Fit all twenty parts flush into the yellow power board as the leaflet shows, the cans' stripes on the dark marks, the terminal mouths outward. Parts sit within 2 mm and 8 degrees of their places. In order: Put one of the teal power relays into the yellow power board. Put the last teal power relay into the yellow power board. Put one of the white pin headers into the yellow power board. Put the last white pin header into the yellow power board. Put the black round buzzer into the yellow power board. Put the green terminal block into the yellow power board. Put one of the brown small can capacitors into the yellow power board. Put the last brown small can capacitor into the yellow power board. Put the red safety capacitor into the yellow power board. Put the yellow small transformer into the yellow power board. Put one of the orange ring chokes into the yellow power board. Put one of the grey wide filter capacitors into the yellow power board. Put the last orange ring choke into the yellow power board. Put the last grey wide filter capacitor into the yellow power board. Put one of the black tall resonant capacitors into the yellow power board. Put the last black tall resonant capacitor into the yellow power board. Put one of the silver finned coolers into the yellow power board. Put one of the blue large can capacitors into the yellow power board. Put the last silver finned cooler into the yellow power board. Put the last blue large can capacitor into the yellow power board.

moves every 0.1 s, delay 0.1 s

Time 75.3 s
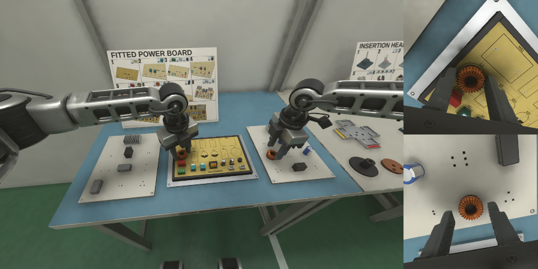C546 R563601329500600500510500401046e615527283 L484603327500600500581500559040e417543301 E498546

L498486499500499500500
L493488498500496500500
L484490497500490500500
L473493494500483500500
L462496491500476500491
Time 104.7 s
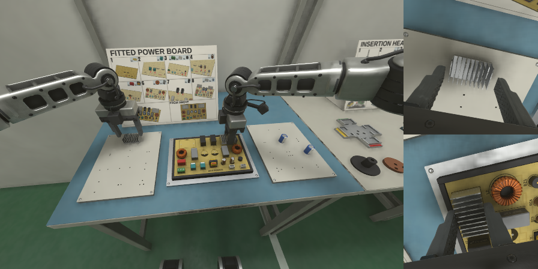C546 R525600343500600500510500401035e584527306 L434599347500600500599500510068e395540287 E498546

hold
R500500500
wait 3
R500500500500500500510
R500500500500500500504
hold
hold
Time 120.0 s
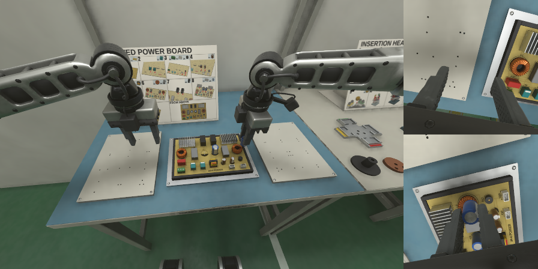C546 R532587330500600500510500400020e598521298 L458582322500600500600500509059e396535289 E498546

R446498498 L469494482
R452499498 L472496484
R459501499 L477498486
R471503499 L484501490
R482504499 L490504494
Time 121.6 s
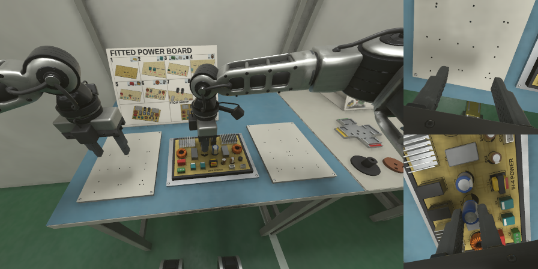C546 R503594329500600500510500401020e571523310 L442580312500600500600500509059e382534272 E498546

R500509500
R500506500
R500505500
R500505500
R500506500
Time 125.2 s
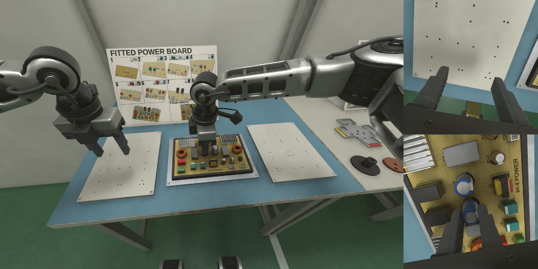C546 R503597329500600500510500401020e571526310 L441580312500600500600500509059e382534272 E498546

R501501501
hold
R499501501
R498501501
R498501500
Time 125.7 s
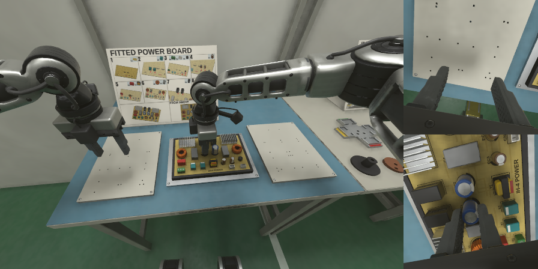C546 R503597329500600500510500401020e571526310 L441580312500600500600500509059e382534272 E498546

R499501499
R499501498
R500501498
R501501499
R501502500
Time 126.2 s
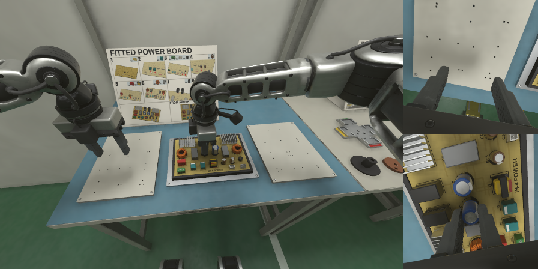C546 R503597329500600500510500401020e571526310 L441580312500600500600500509059e382534272 E498546

R501503501
R501504501
R501506501
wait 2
R501503501500493500500
R501501502500486500500
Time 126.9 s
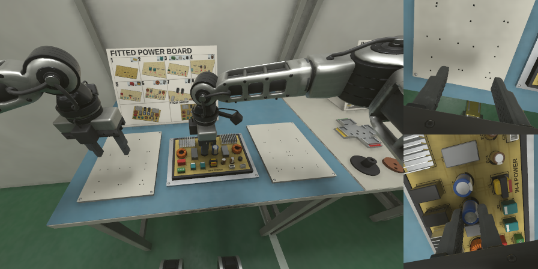C546 R503597329500600500510500401020e571526310 L441580312500600500600500509059e382534272 E498546

R500501502500489500500
hold
R499501499
hold
hold
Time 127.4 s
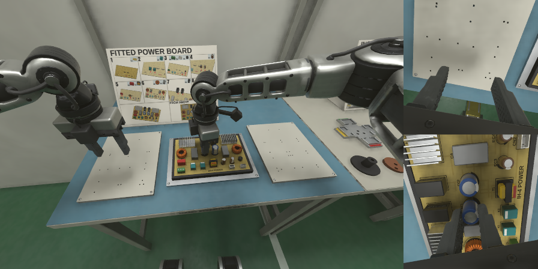C546 R503597329500600500524500403020e571526310 L441580312500600500600500509059e382534272 E498546

R500501499
hold
R501501499
hold
R501501500
R500502501
R500503501
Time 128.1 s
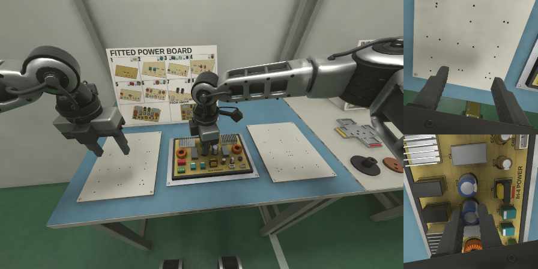C546 R503597329499600500524500403020e571526310 L441580312500600500600500509059e382534272 E498546

R500504501
R500506500
hold
hold
R499504501500515500500e498496500
R499501501500528500500e497494500
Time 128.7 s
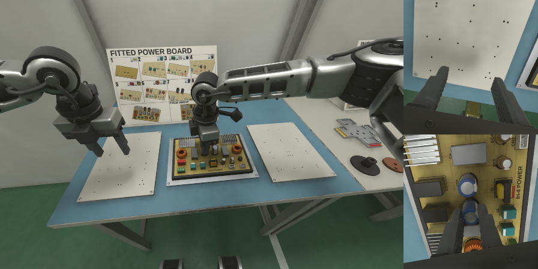C546 R503597329499600500521500402020e571526310 L441580312500600500600500509059e382534272 E498546

R499501500500522500500
hold
R500501499
R501501499
hold
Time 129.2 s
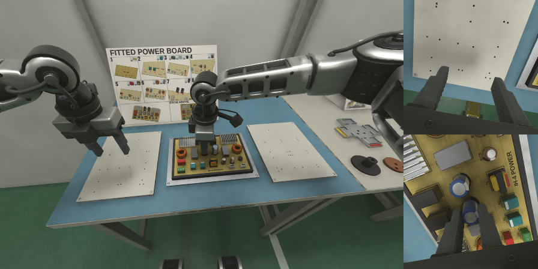C546 R503597329500600501496500400020e571524310 L441580312500600500600500509059e382534272 E498546

R502501500
hold
R501500501
R500500501
hold
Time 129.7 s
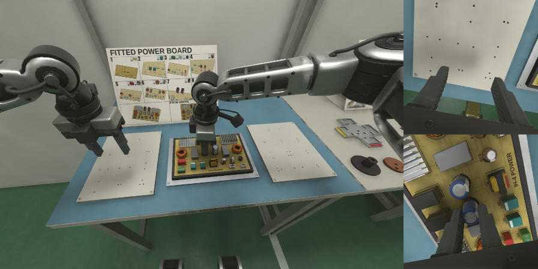C546 R503597329499600500496500400020e571524310 L441580312500600500600500509059e382534272 E498546

R500501500
R500502500
R500504500
R500505500
hold
hold
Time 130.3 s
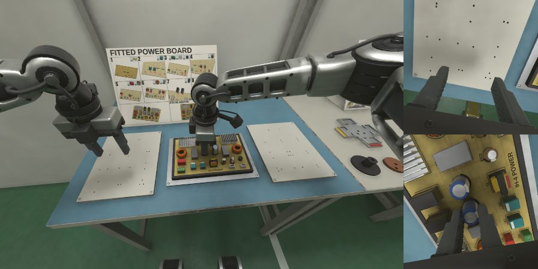C546 R503598329500600500496500400020e571525310 L441580312500600500600500509059e382534272 E498546

R500502500
hold
R500500500
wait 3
R500500500500500500510
R500500500500500500505
hold
hold
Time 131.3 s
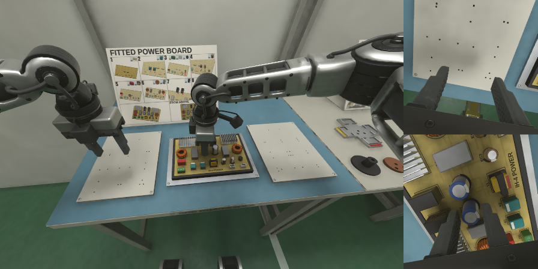C546 R503598329500600500496500400025e571525310 L441580312500600500600500509059e382534272 E498546

hold
R500498500
R500495500
R500491500
R500487500
R504487500
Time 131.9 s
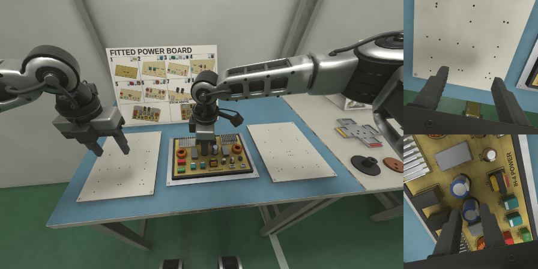C546 R503596329500600500496500400025e571524310 L441580312500600500600500509059e382534272 E498546

R510488499
R522488499
R533487499500500500535
R545486498
R553485498
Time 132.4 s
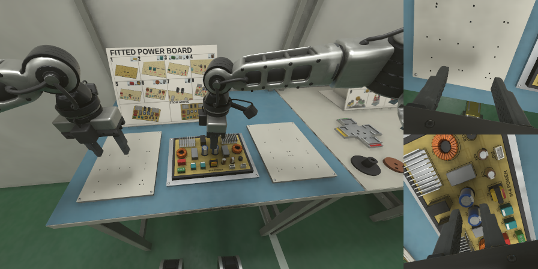C546 R512589329500600500496500400030e580520307 L441580312500600500600500509059e382534272 E498546

R557486497
R558488497499500499500e545495470
R558489498
R558490498
R557492497
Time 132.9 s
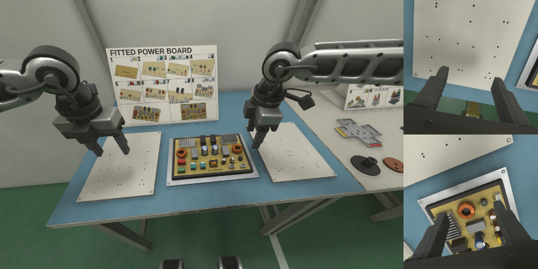C546 R542582327500600500496500400060e605518292 L441580312500600500600500509059e382534272 E498546

R557494497
R551496498
R543498499
R531501499
R520504499
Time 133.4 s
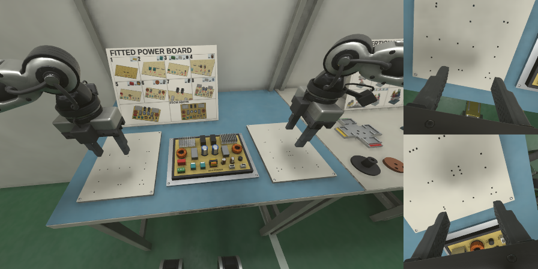C546 R571579326500600500496500400060e620522274 L441580312500600500600500509059e382534272 E498546

R510504500
hold
hold
hold
hold
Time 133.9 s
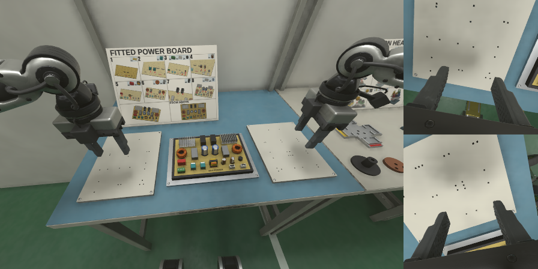C546 R576580326500600500496500400060e622524271 L441580312500600500600500509059e382534272 E498546

hold
hold
hold
hold
hold
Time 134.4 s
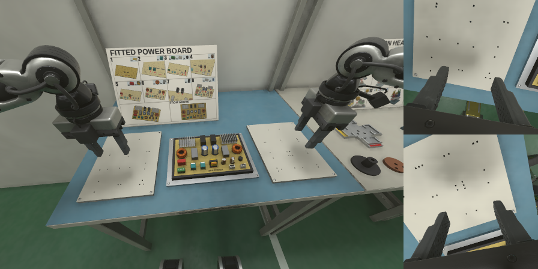C546 R576580326500600500496500400060e622524271 L441580312500600500600500509059e382534272 E498546

done
